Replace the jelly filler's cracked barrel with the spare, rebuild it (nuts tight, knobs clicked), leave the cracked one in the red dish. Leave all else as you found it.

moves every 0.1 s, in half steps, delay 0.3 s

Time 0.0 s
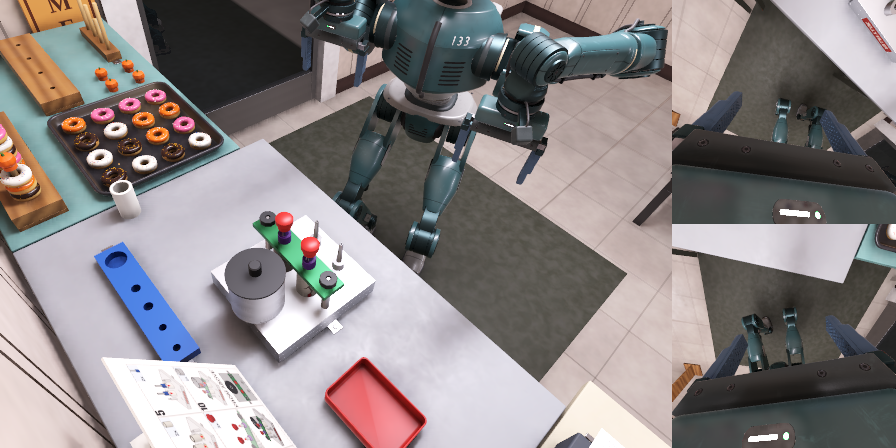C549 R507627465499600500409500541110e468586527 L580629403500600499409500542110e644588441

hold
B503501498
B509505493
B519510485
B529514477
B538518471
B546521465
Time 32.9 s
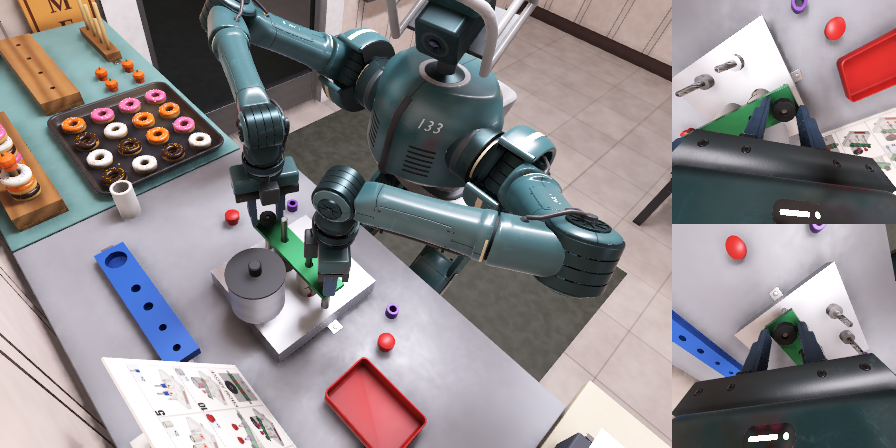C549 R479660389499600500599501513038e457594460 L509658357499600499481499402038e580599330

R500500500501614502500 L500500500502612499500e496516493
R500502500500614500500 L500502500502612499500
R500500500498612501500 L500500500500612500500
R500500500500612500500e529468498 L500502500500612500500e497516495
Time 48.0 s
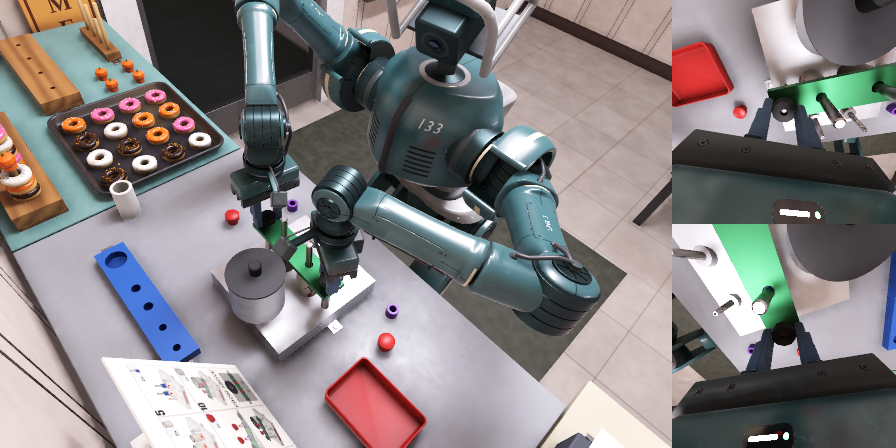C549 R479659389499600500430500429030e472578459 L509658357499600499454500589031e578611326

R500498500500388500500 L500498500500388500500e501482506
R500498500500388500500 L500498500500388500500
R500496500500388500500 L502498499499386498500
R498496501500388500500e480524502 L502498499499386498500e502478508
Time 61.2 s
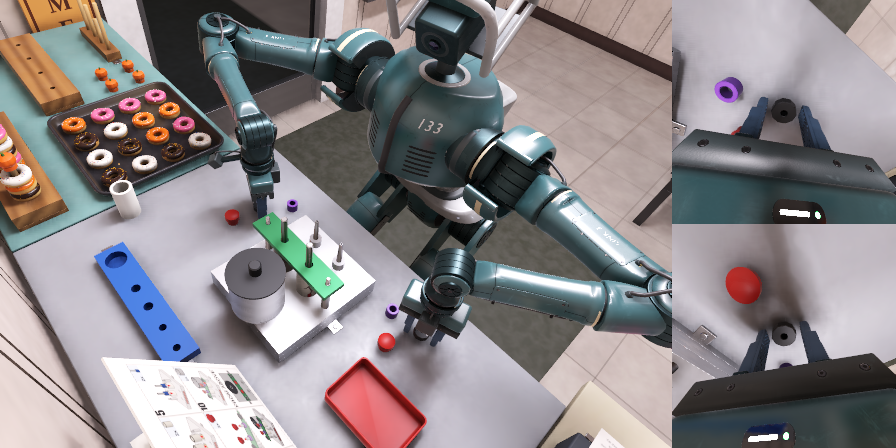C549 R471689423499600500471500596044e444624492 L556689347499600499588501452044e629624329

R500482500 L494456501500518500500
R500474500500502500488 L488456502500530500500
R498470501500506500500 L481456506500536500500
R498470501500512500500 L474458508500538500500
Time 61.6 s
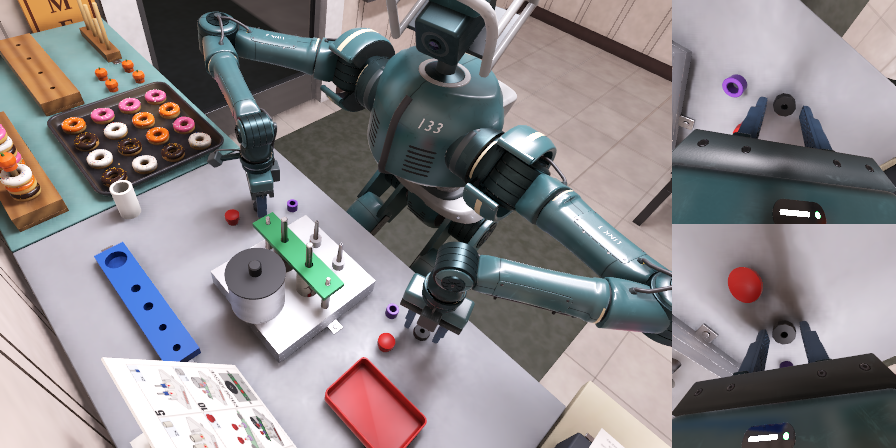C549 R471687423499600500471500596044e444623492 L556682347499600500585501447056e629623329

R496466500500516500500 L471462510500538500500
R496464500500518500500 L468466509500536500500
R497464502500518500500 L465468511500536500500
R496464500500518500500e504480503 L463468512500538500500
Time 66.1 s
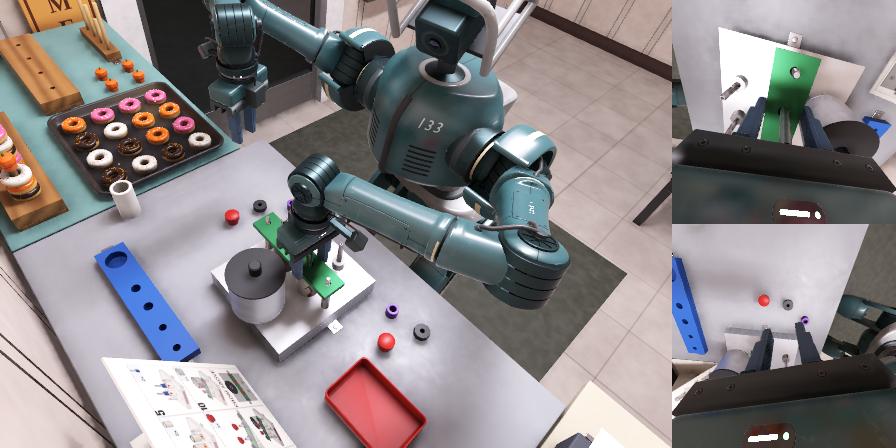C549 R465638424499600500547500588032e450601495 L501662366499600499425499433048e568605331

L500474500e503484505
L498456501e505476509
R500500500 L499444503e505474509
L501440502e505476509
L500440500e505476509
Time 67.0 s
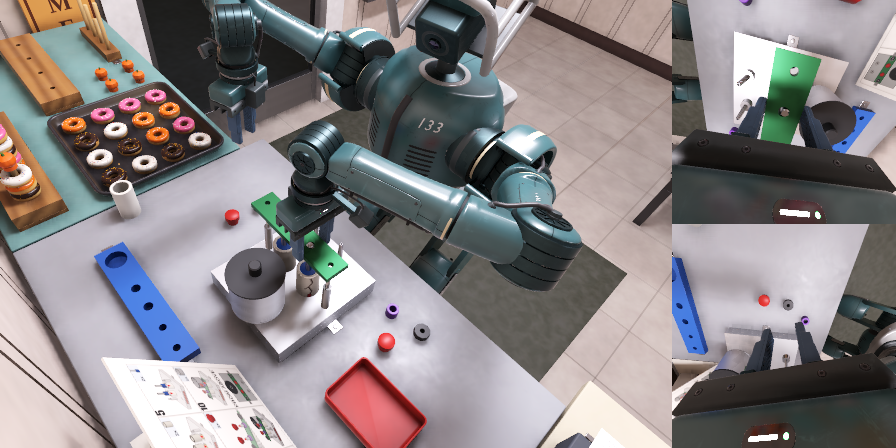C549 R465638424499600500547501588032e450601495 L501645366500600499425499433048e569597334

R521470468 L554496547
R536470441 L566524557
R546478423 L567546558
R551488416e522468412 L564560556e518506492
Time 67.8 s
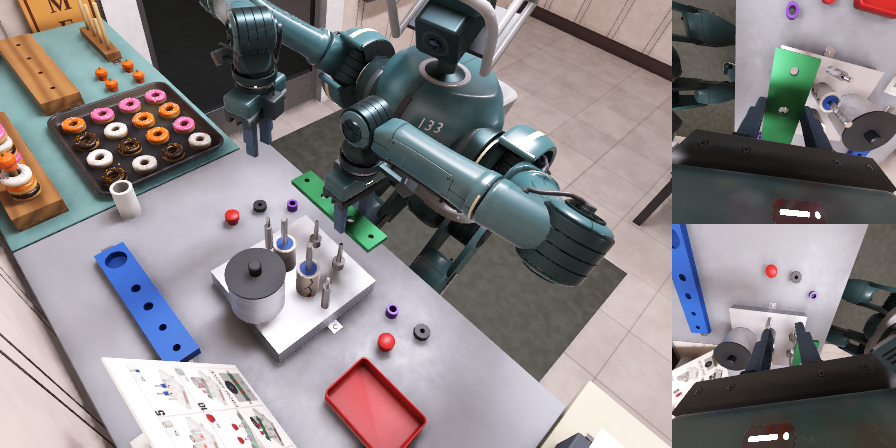C549 R478631403499600500547500588032e455592472 L522651384499600498425498433048e576595333

R551512416 L531594526e472530495
R551516416 L522598519e464538497
R550524417 L513588511
R549530420499500498500 L507568505
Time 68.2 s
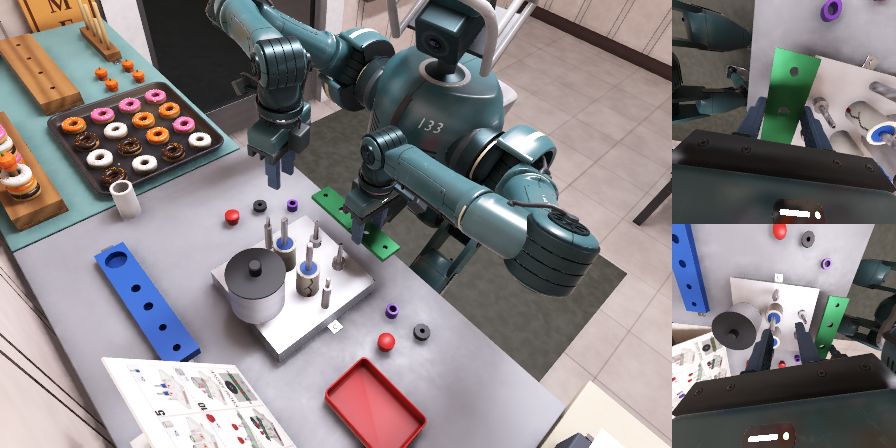C549 R489633385499600501547500588032e463590454 L530671392499600499425499433048e572600331

R540532436 L504546503
R524532461 L501530502
R511522482 L498516501
R504510495
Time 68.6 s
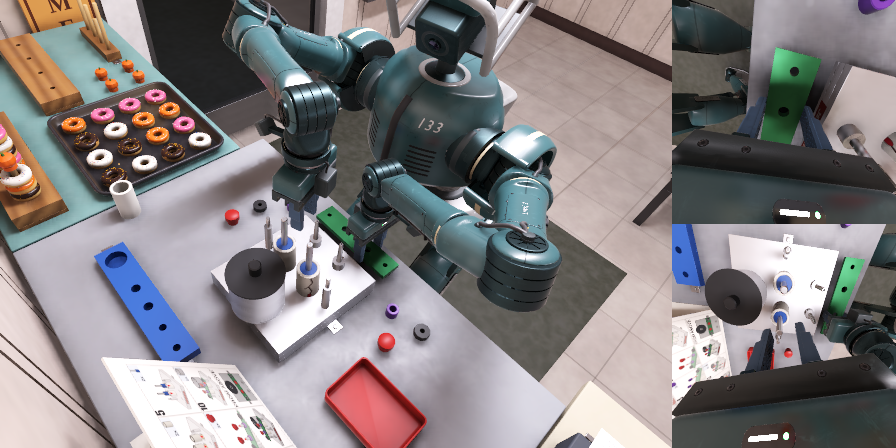C549 R499639368499600501547500588032e473593437 L532687393499600499425499433048e566608331

hold
hold
hold
hold
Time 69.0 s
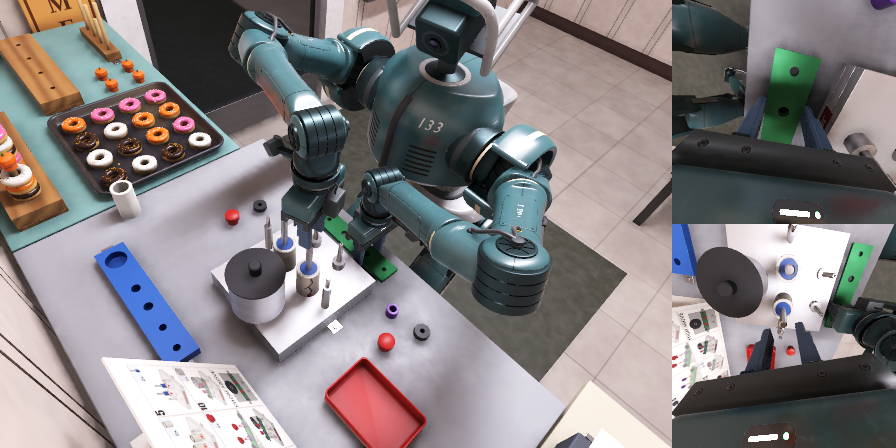C549 R500642366499600500547500588032e474595435 L532689394499600499425499434048e565609330

R499516498
R499534498
R499550498
R500558500
R500550500
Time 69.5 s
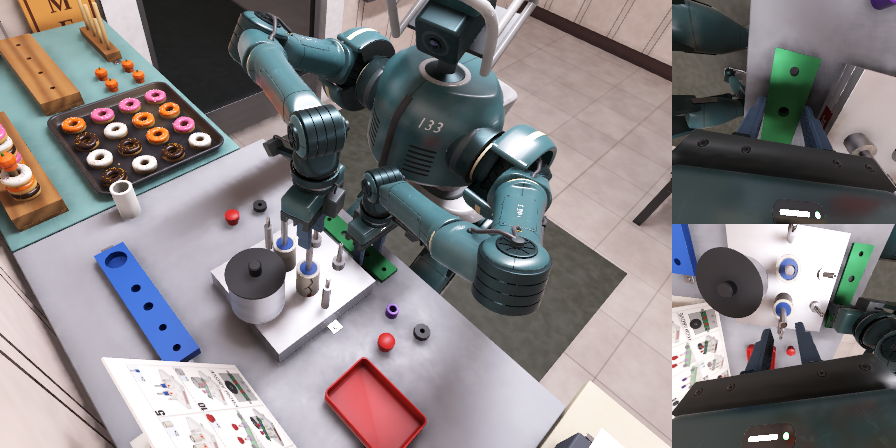C549 R500644366499600500547500588032e473596435 L532689394499600499425499433048e565609330

R500532500
R500514500
hold
hold
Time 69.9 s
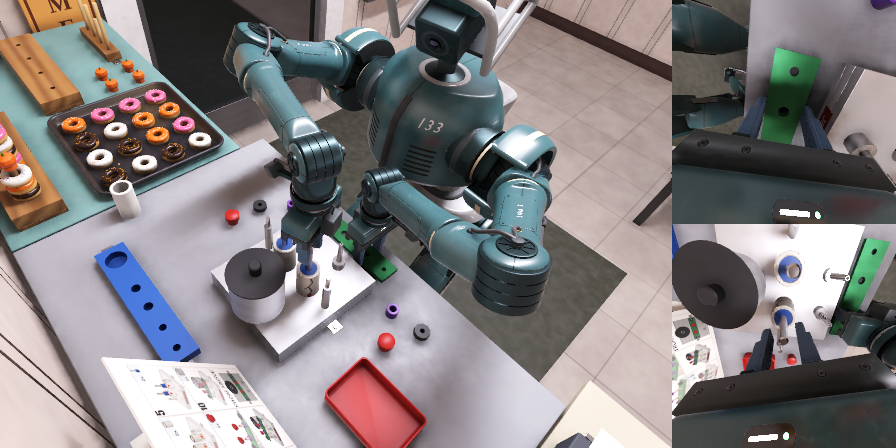C549 R500655366499600500547500588032e471601435 L532689394499600499425499433048e565609330

R500500500500500500468 L500502500500500500512
hold
hold
hold
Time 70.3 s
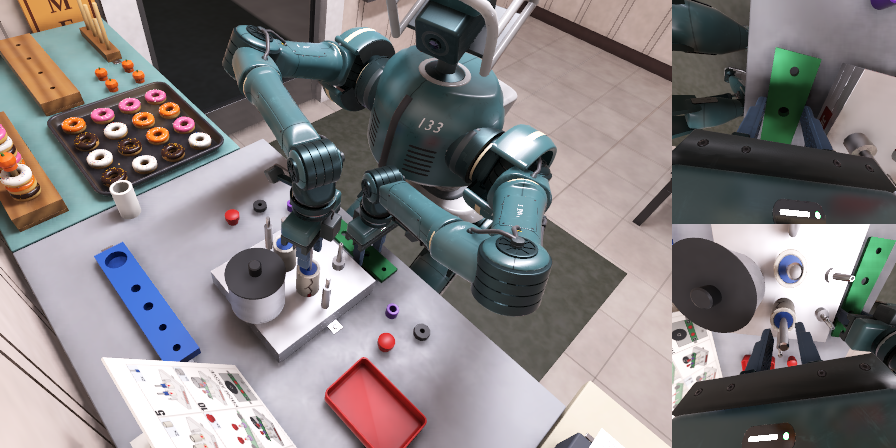C549 R500656366499600500547500588030e471601435 L532689393499600499425499433049e565609330

hold
hold
L500496500
R500496500 L500482500505500502500
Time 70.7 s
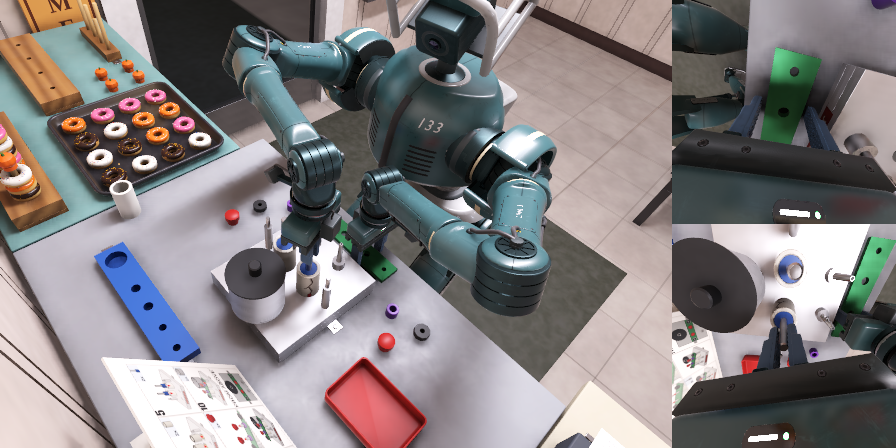C549 R500656366499600500547500588011e471601435 L532689394499600499425499433060e565610330

R500492500 L499466503511500503506
R500488500 L497456506519502510500
R500486500 L495450507528502517500
R500486500 L494448506534502520500
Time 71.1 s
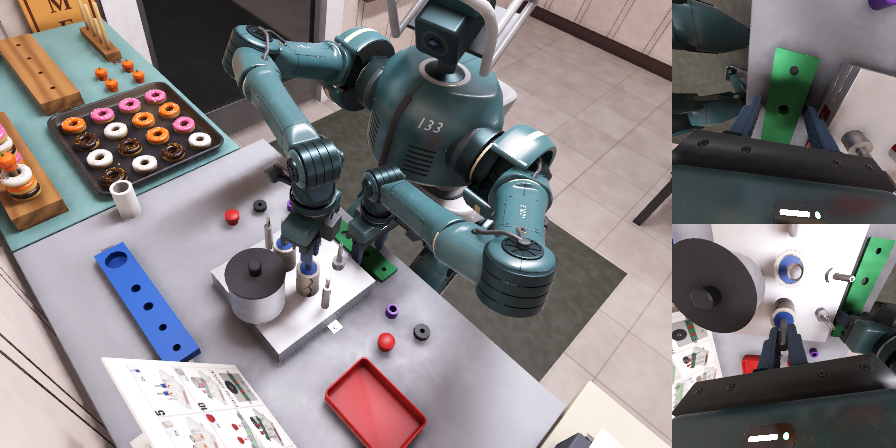C549 R500655366499600500547500588011e471601435 L532685394498600503425501433065e569609329

R500484500 L496448505535502522500e599518481
R500482500 L496448505532502524500e595524485
R500478500 L495446503532502524500e591532490
R500472500 L495446498532500524500e589536496
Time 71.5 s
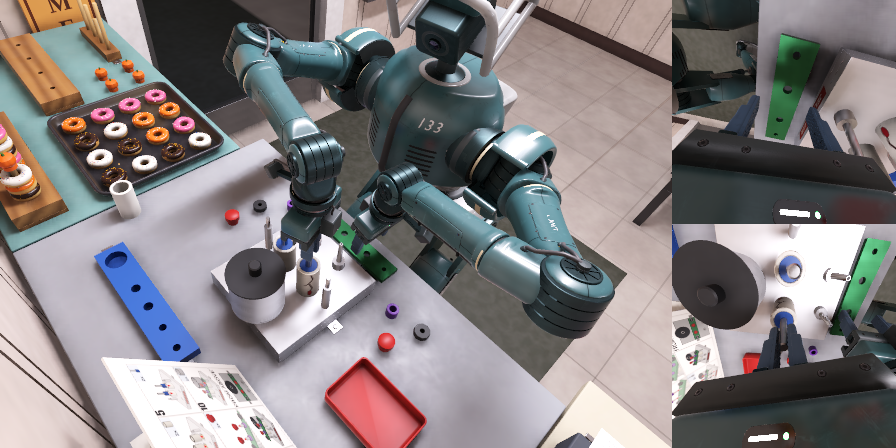C549 R500652366499600500547500588011e471600435 L531674395485595526424506436066e588612324

R500468500 L495444496531500526500e585534505
R500466500 L499444494531500526500e582534511
R500466500 L499446489531500526500e581528517
R500466500 L498446485529500527500e575530520
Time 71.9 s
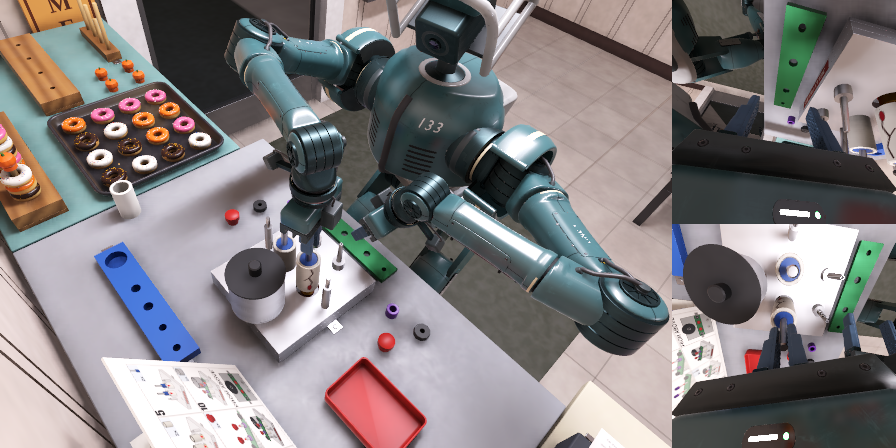C549 R500647366499600500547500588011e472597435 L530662394469583547422506438066e607619323

R503466501 L499446482529500527500
R504468503 L502450478529500527500
R508468509 L502454471527500528500
R524456530 L505462465527500528500
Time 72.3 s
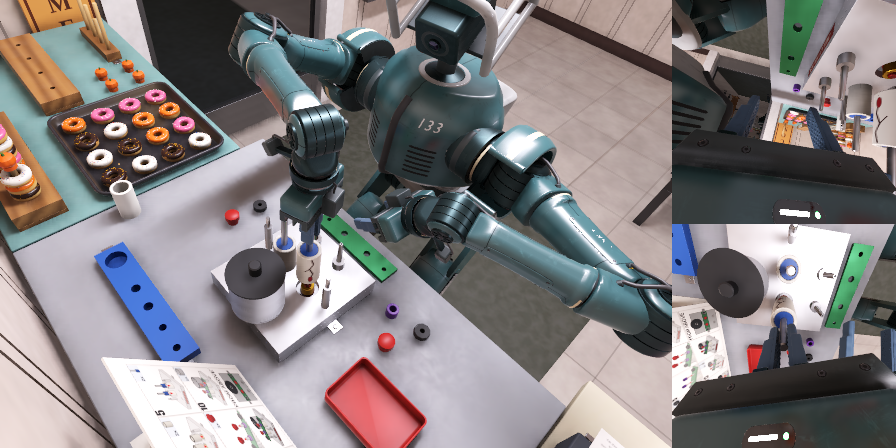C549 R500639366499600500547500588011e474594435 L530651391455563563421504439066e624625327

R543442552 L506472462526498526500
R559448568501500502500e503456537 L506490469524498523500
R566464576e502458540 L503506477521500520500
R568484579 L502508487511500512500
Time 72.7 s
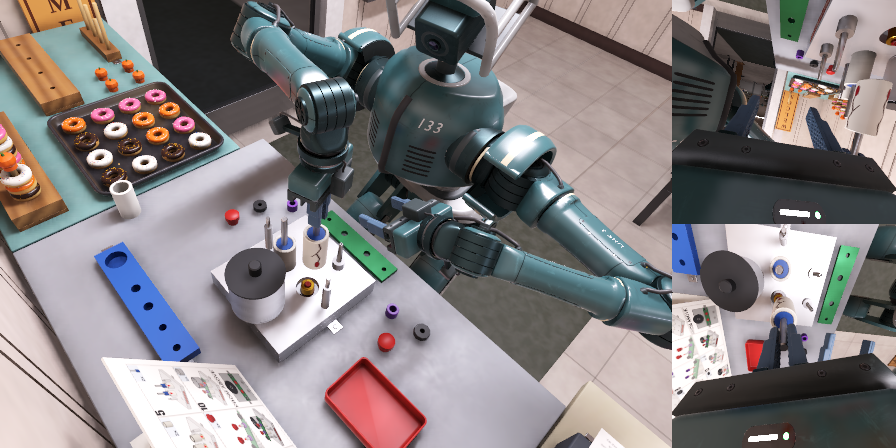C549 R505630372499600500547500588011e475589439 L531642384444539573421501439066e636630333

R563502575
R544518553
R522526527
R509518508
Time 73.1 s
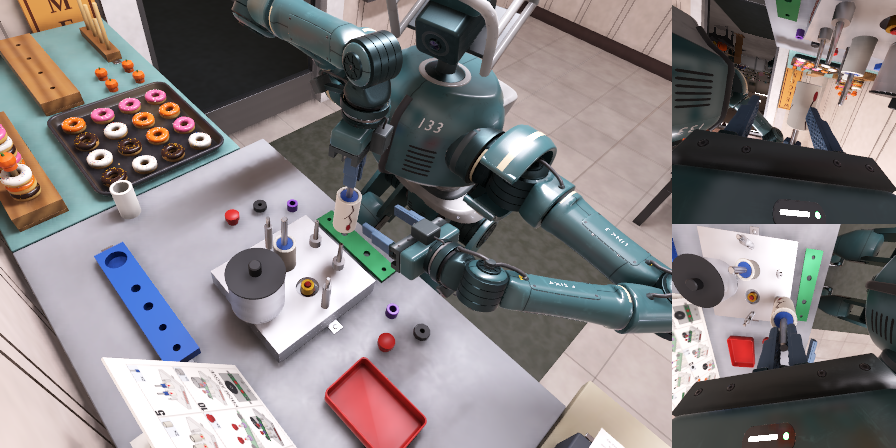C549 R520626388499600500547501588011e475582446 L532643381441526576421499439066e640631335

hold
hold
R500500500
L498502501
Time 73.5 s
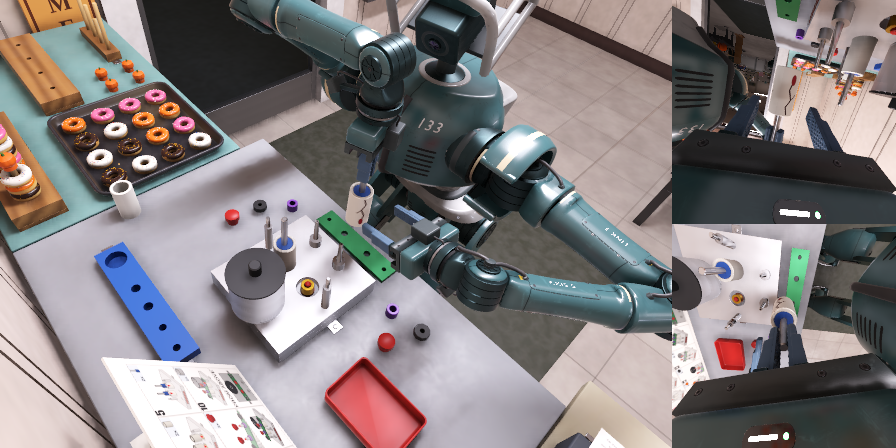C549 R523629391499600500547500588011e474583447 L532643381441526576421499439066e640631335

L492506511
L484510520
L476514532
L471516539
L471516542
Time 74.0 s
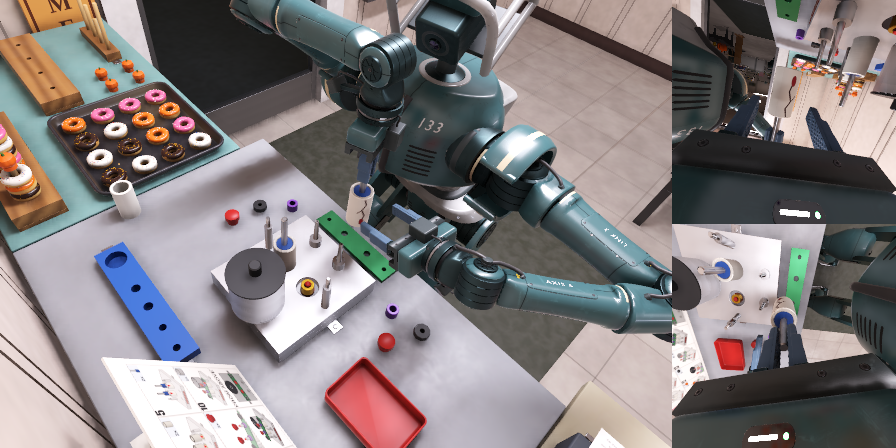C549 R523630391499600500547500588011e474583447 L530644383441526576421499439066e638631334

L471514537
L477510529
L486506520
L493504508
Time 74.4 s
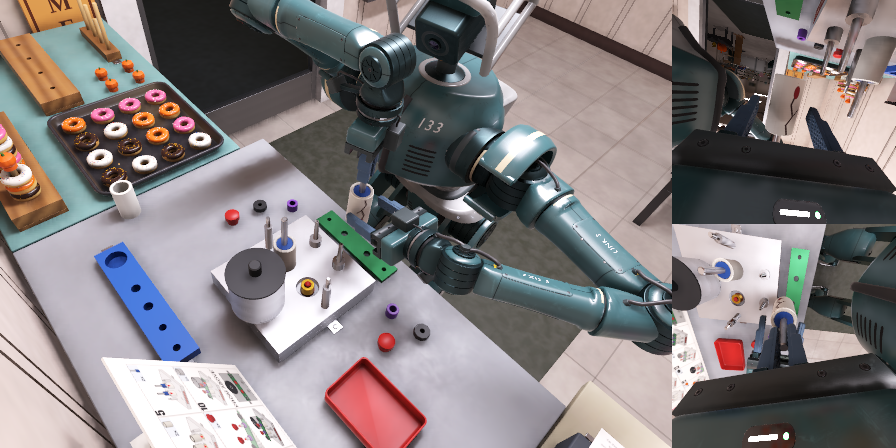C549 R523630391499600500547500588011e474583447 L524647392441526576421499439066e629632329

hold
hold
L500498500500500500460
L500498500500500500460
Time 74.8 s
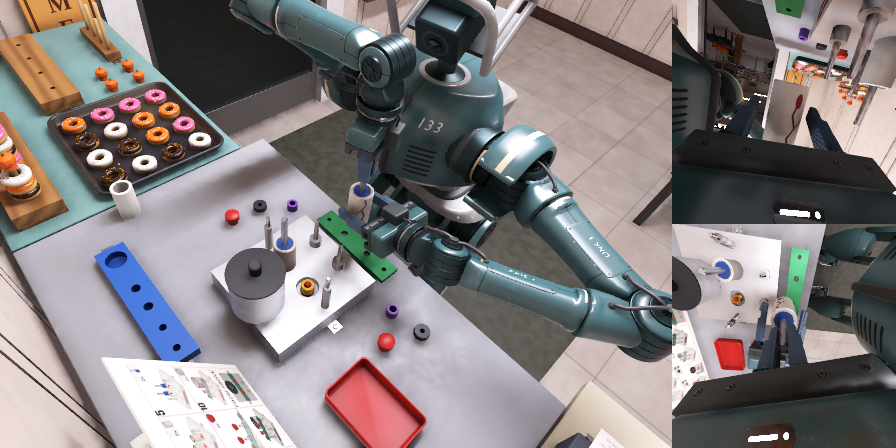C549 R523630391499600500547500588011e474583447 L522648394441526576421499439066e625632327

L500500500500500500460
hold
hold
hold
L500500500500500500460
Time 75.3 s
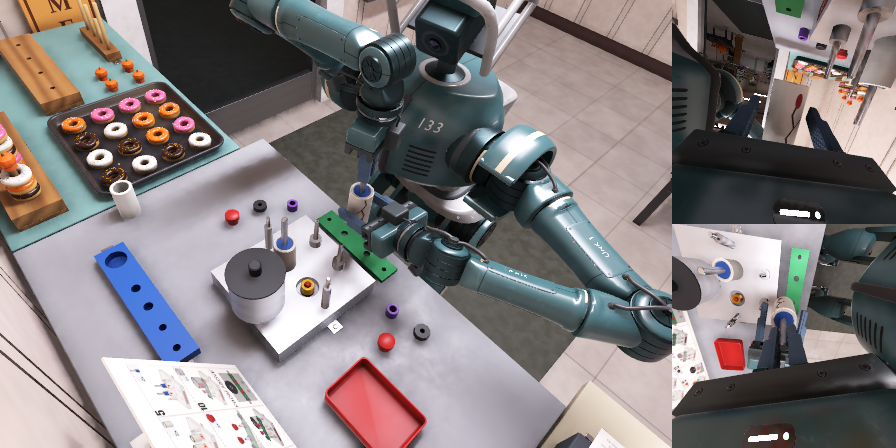C549 R523630391499600500547500588011e474583447 L522648394441526576421499439066e625632327

L500500500500500500460
L501500502500500500460
L501500502500500500490
R500498500 L500500500500500500490
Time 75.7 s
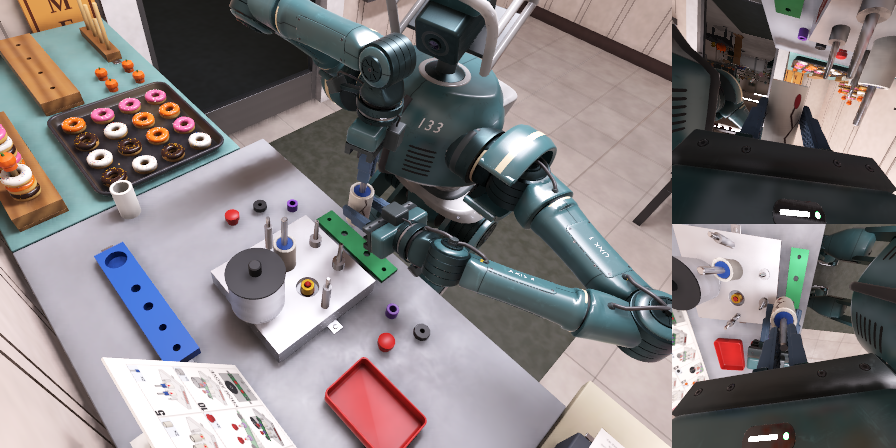C549 R523630391499600500547500588011e474583447 L522648394441526576421499439043e625632327

R500490500 L500508500500500500490
R500480500 L500516500
R500468500 L500528500
R500462500 L500534500
R500464500 L501532502
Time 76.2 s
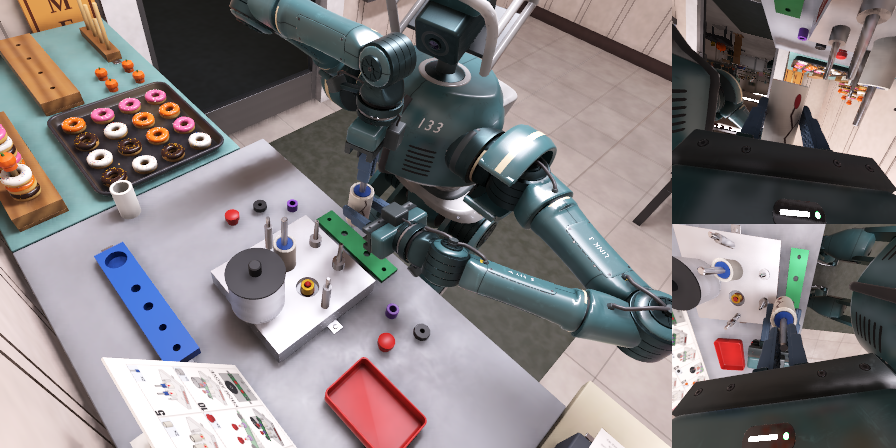C549 R523628391499600500547500588011e474582447 L522649394441525576421499439043e625633327

R498468501 L502524499496500497500
R488474502 L501504490492500493500
R469478506e497498504 L502486478487500489500e502472499
R438484512e472504532 L503482461481500483500
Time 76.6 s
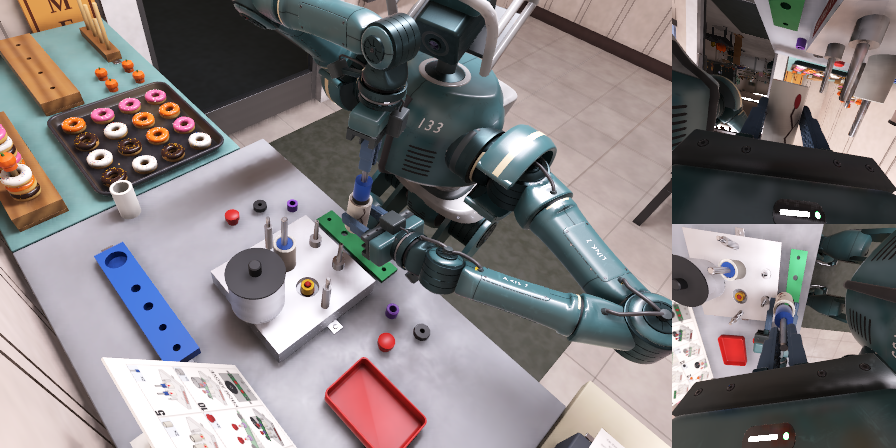C549 R523621391499600500547500588011e476580448 L522655394441526576421499439043e625634327

R413492517e457512545 L505488447477500479500
R401502519e449520547 L504496438476500477500
R398506518e453522547 L505500435476500477500
R401510519e464510555 L507504434476500477500
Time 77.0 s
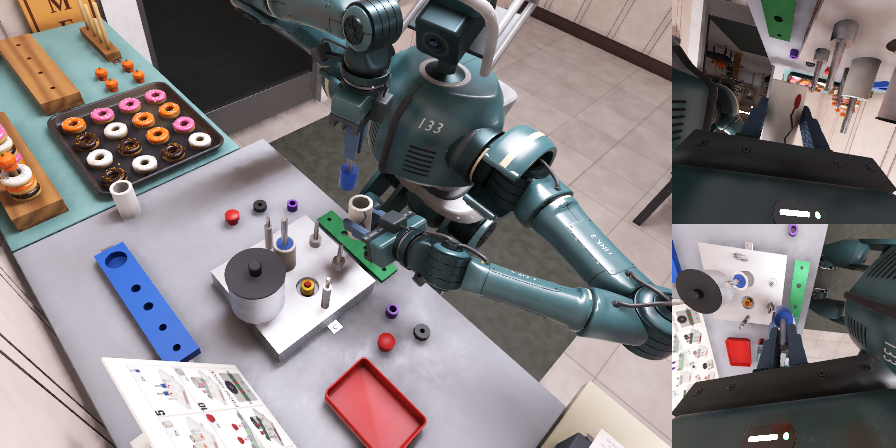C549 R511618394499600500547500588011e471581454 L522653386445543571421500439043e626629327

R401512519e470510553 L508506436473500476500
R401512519e469518547 L509508435473498476500
R400514518e468526541 L507510434474498478500
R402516518e473526538 L507510434474500478500
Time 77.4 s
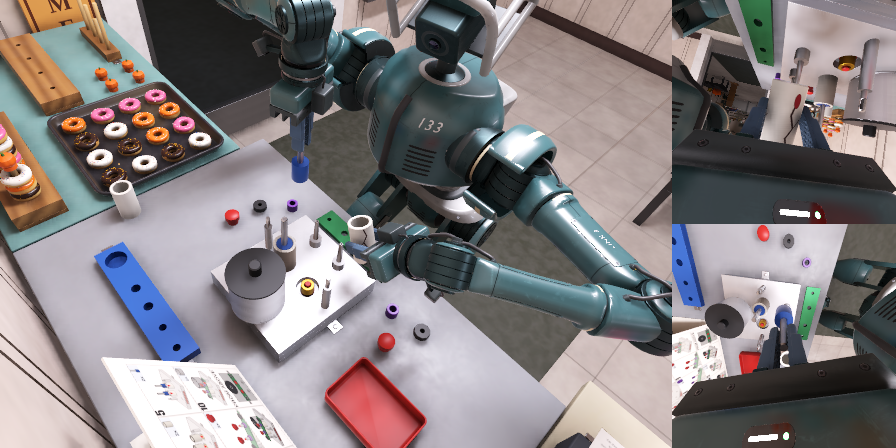C549 R489620398499600500547500588011e462585465 L524653372454565561422502438043e623625327

R402518518e483514539 L508512433474500478500
R402518518498500501500e487510537 L508512433474498478500
R401518517e483518530 L508512433474498478500
R400522518e482526521 L508512433473498476500
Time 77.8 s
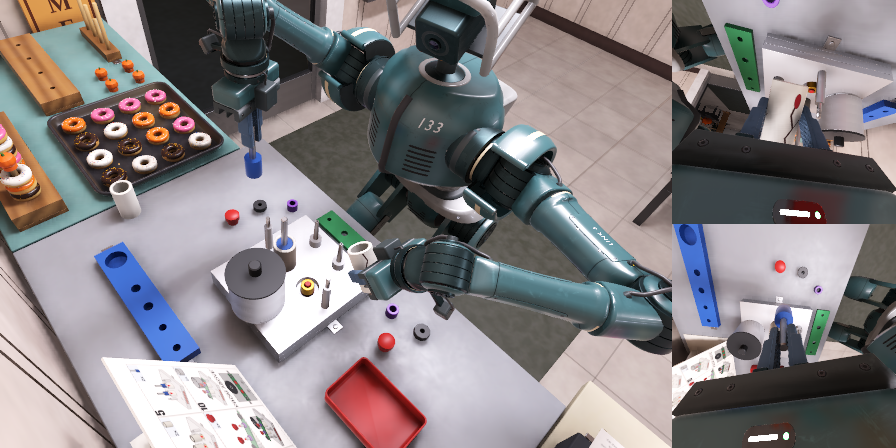C549 R467624402499600501547500588011e457589473 L525655358465582546423503437043e619621325

R401522519e484526516 L509514431473498476500
R402522518e486524512 L509514431474498478500
R404524517e488522507 L510514432474498478500
R404526517e489522501 L509516435472498479500
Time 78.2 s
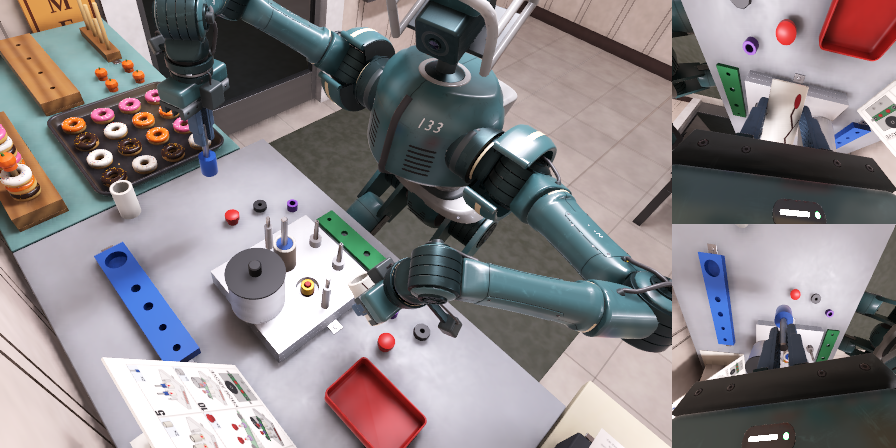C549 R446628407499600500547500588011e453594479 L527658343480594528425503434043e613617324

R404526517e491520496 L508516433472500479500
R402528518 L508516433474500478500
R404532517498500501500 L509518435474498478500
R408536515 L510522437472498479500
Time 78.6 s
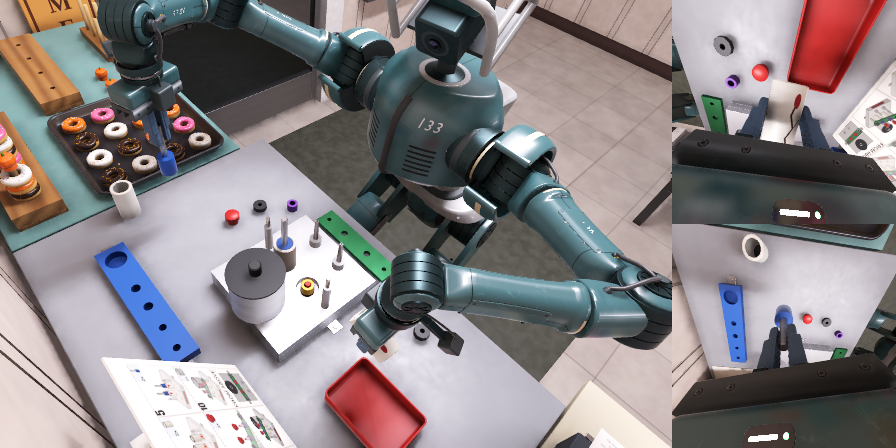C549 R425634411499600501547500588011e450599479 L529661328495600508426502433043e607614324

R414538514 L510524440472498479500
R439534509 L508526454477498483500
R464528504 L504524470483498487500
R485514502 L504514486
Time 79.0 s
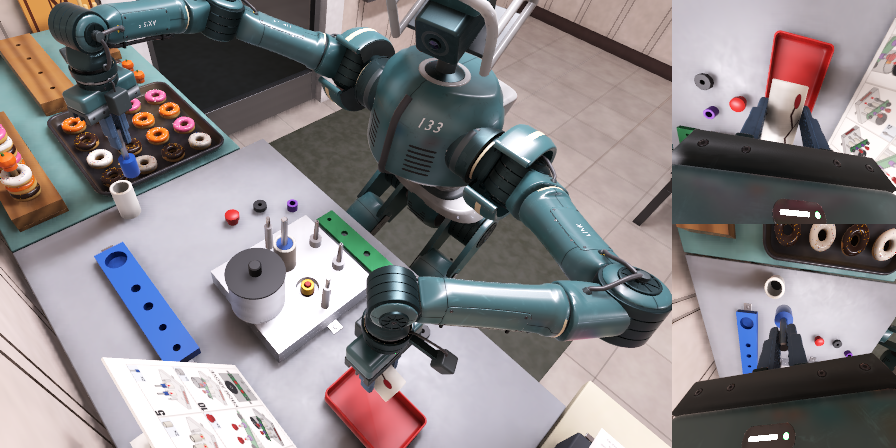C549 R405641415499600500547500588011e449604474 L531666315511599488427500431043e600613323

L501504497496500497500
L501500502
hold
R502500499 L500502500
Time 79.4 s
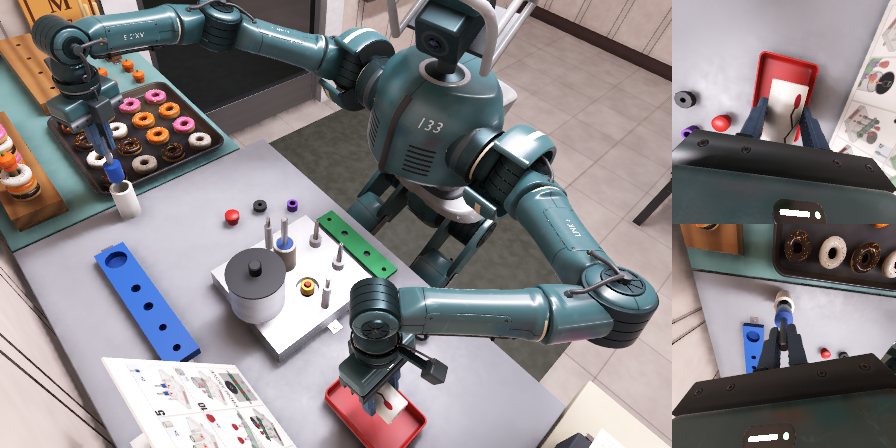C549 R400645416499600500547500588011e448606472 L531670311517597481428499431043e597613323

R500508500 L502514499
R501516502 L504530500
R501520502 L504548500
R500520500 L503560501
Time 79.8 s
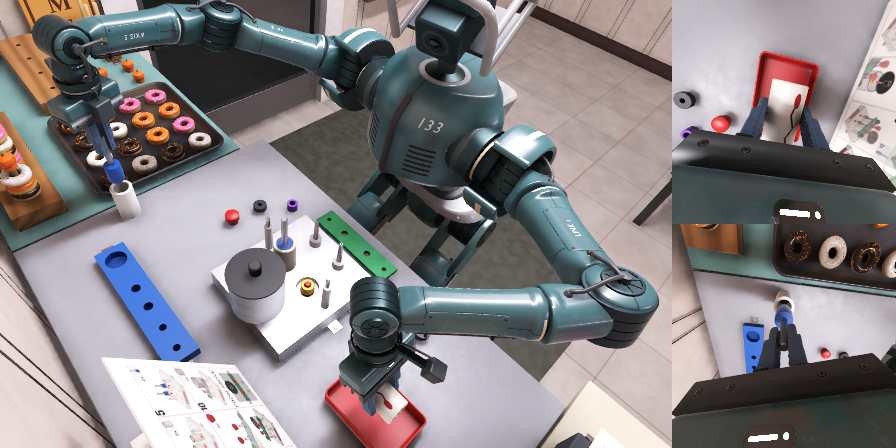C549 R400646416499600500547500588011e448607472 L531671311517597480428499431043e597614323

R500520500 L503552501
R500520500 L501538502
R500518500 L500524500
R500518500 L500518500
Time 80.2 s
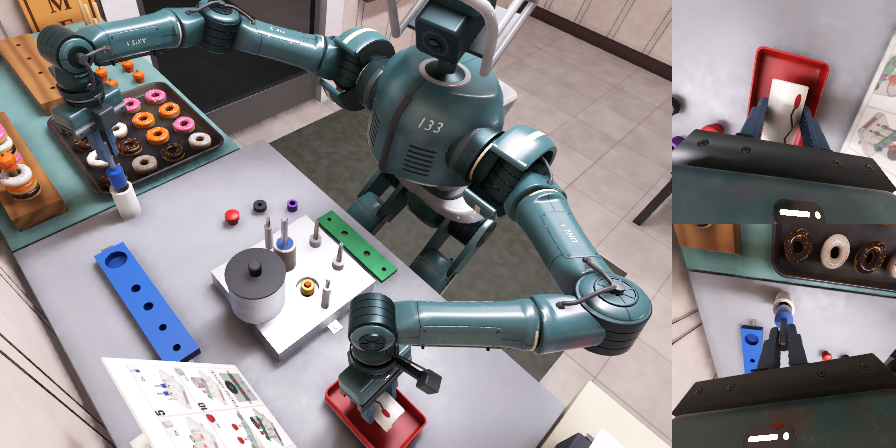C549 R400651416499600500547500588011e447609474 L532682311518597481428499431043e597618322

hold
hold
L500506500
hold
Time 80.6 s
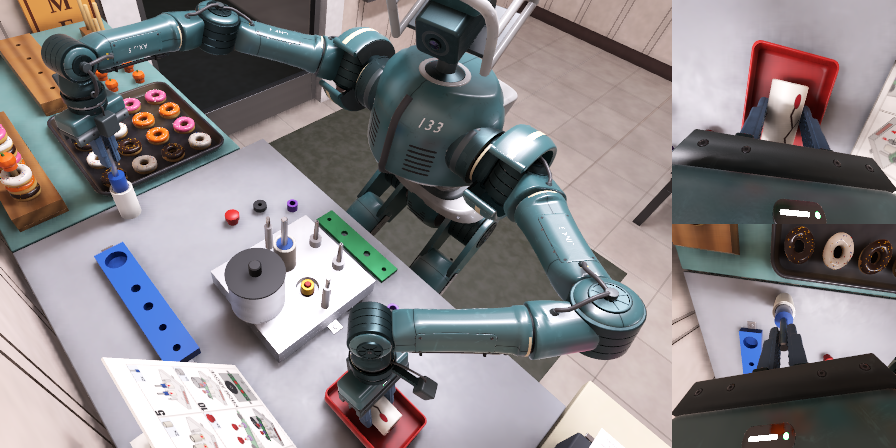C549 R400653416498600500547501588011e447610475 L532685311517597480428499431043e597619322

R502508499
R502514499
R500524500
R500534500
R500540500
R500538500
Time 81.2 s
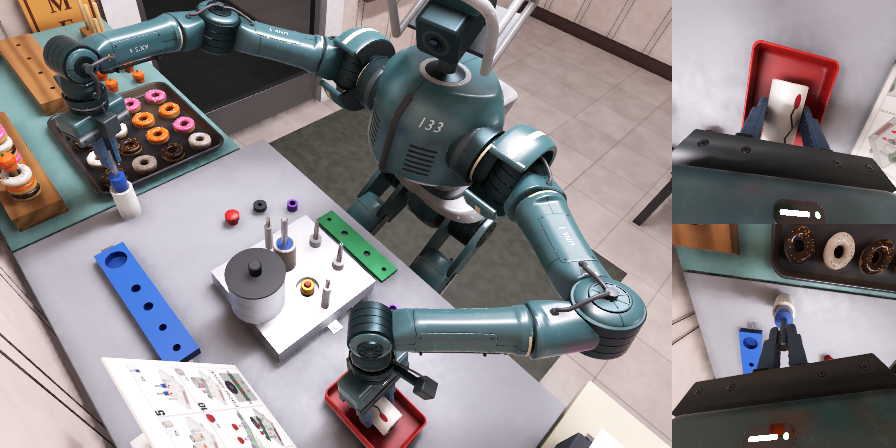C549 R400655416498600500547501588011e446610475 L532685311517597480428499431043e597619322

R500532500501500497500 L500506500502502499513
R500524500
L500504500500500500500
R502508499
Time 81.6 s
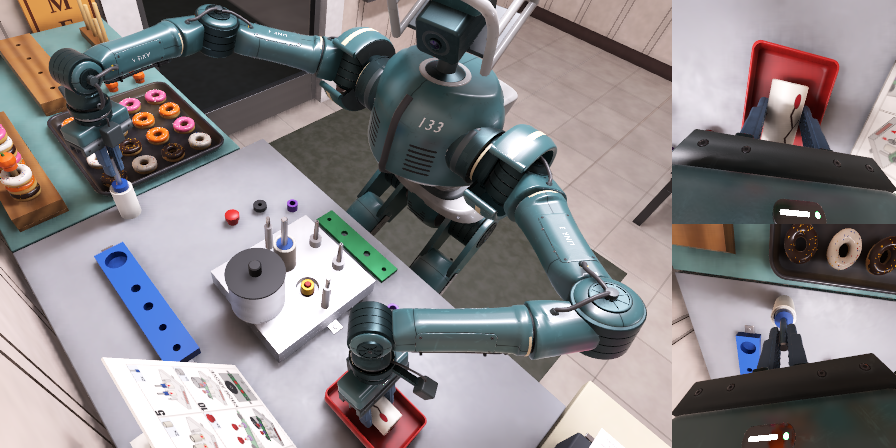C549 R400660416498600500547501588011e446613476 L532685311517597481427499431046e597619322

L500498500
L499492498
R502504499 L499482498
R502496499 L500468500
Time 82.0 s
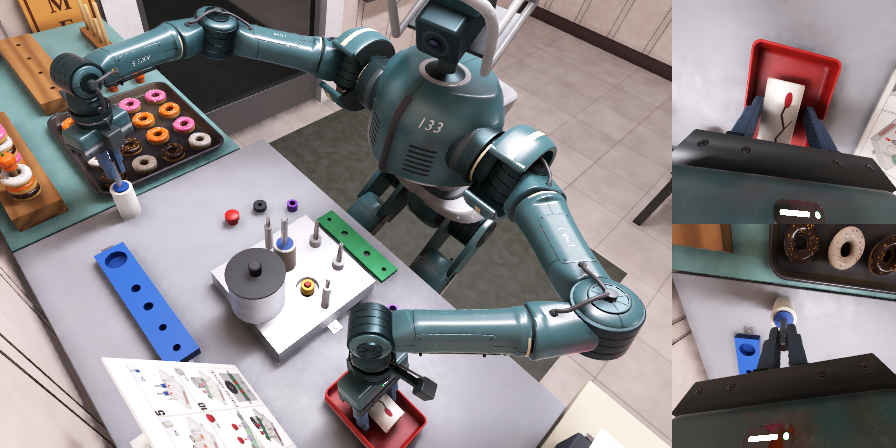C549 R400661416498600500547501588011e446613476 L532686311517597480427499431056e597620322

R503484498 L500458500500500500504
R510460494 L498456501e505478504
R524440489 L500462504501500502500
R543430478 L500468516503500501500
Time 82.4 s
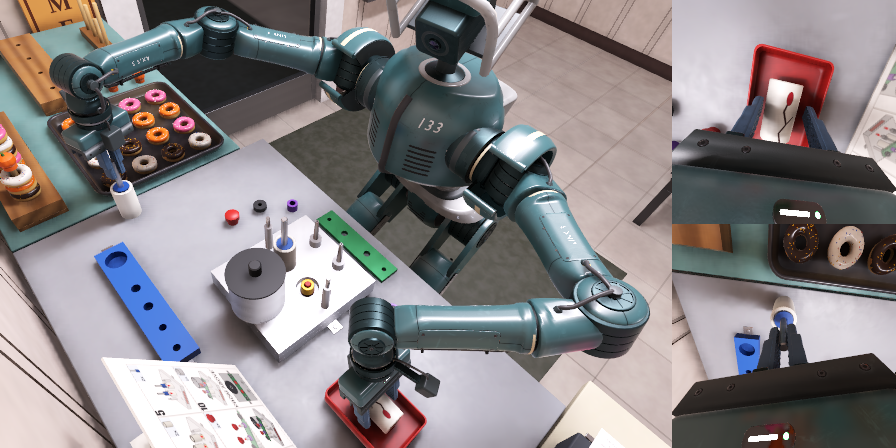C549 R400660416499600500547500588011e446613476 L532680311517597480427499431059e598618322

R561426470 L500472528503500501500
R571428467e517456490 L499476544504500503500
R574434465 L499482556505500504500
R576438464 L500486562505502504500
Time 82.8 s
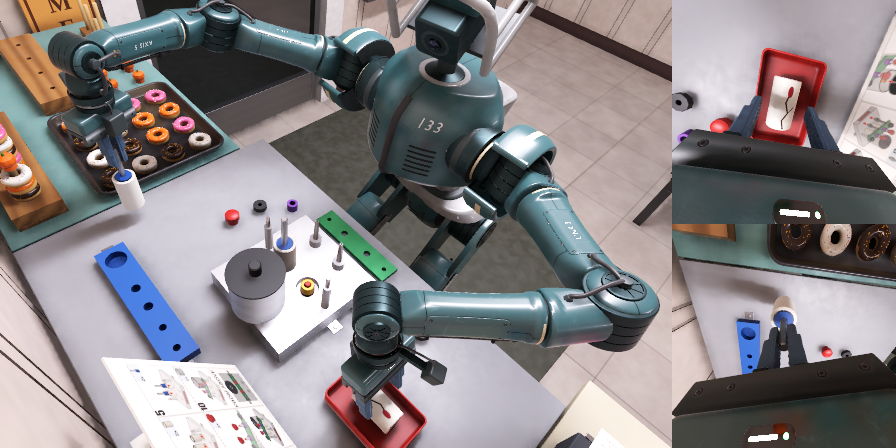C549 R409646412499600500547500588011e448606474 L532672314516597482427499431060e598614323

R578440463 L499490563504502503500
R581442461 L499492563504500503500
R581444461 L500494562505500504500
R583446460502500499500 L500496562505500504500e495488503
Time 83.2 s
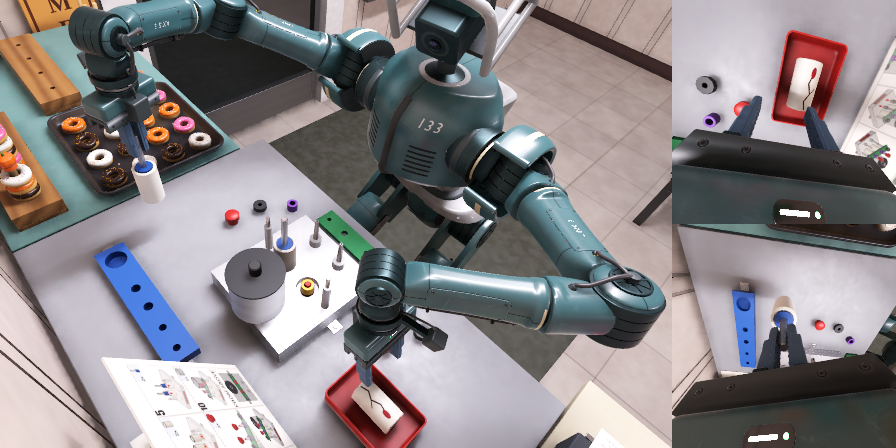C549 R425633404499600500547501588011e452598471 L532669327513598484427499432060e599613323

R583450460e535458464 L499496563505500504500
R584452457e543454467 L500498564505500504500
R584456457e544462464 L501500564
R588460457 L500500562504502503500
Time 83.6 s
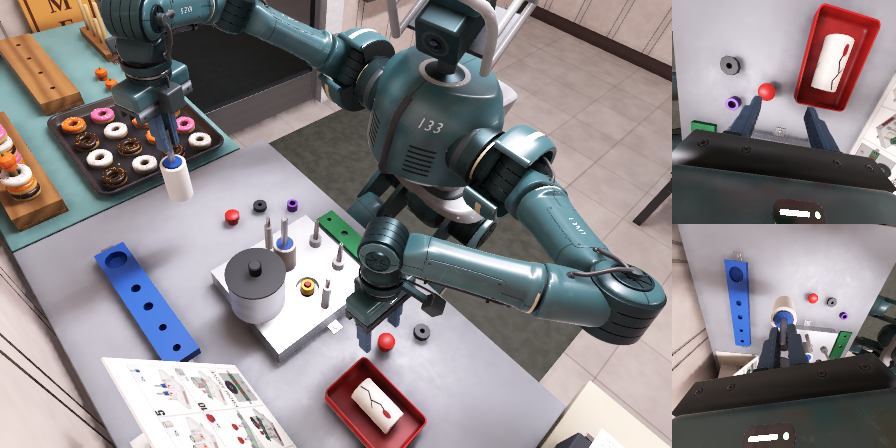C549 R443621395499600501548500588011e458591464 L532668340510599487427499432060e598611324

R588464457 L499500563506502503500
R590470456 L499502563506500503500
R592476455 L499504563505500504500
R594486454 L500504562505500504500
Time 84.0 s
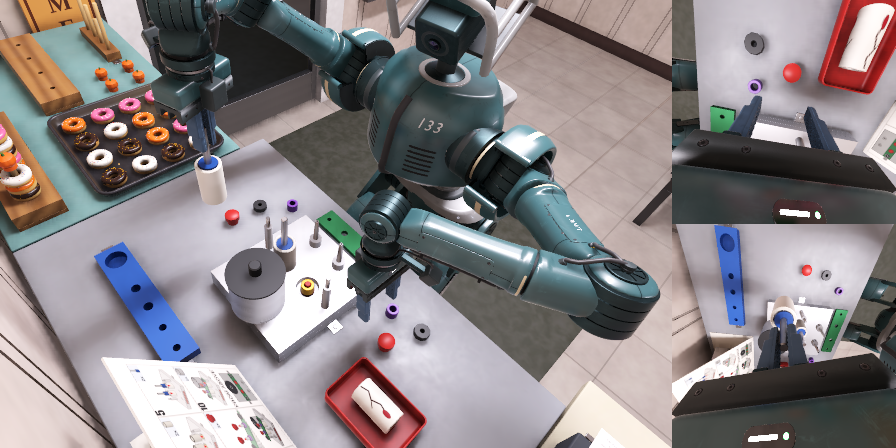C549 R461612385499600500548500588011e467584455 L532668354508599490426499433060e594609324

R594498454 L500504562505500504500
R590516456 L500506562504500503500
R585534459 L499508563504502503500
R572558464e521508472 L499508563505502504500e462486510
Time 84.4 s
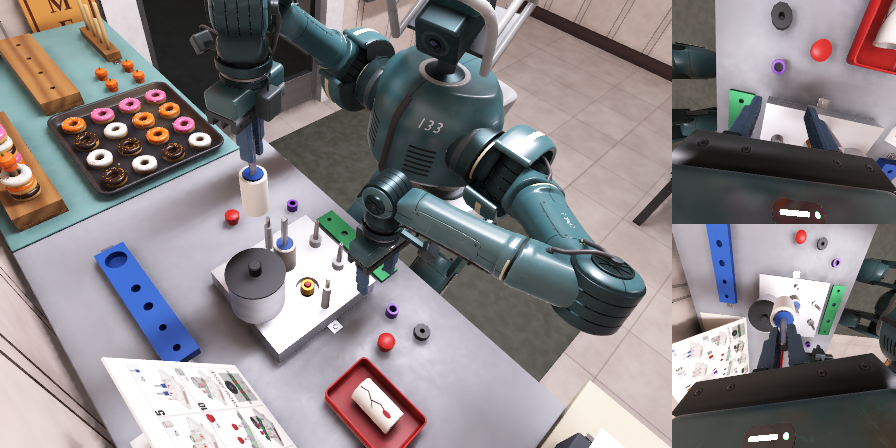C549 R482609375499600500548500588011e477582445 L532669367505600493426499433060e589608325

R558578472 L500510562505500504500
R536592482 L499512560505500504500
R519596489 L498516558
R509588495 L499520551504500503500
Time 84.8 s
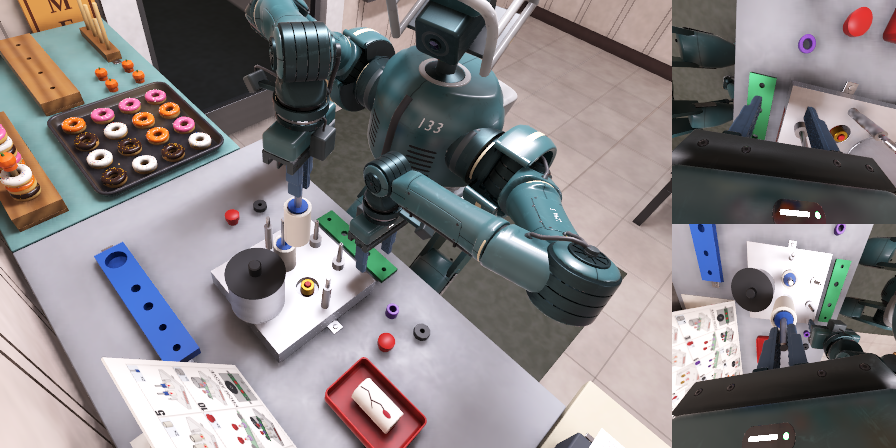C549 R497621367499600500548501588011e482583439 L532670381502600496426499433060e580605327

R503576501 L499520539504500503500
R500558500 L499518523504500503500
R498542501 L500514512
R500522500 L500508504
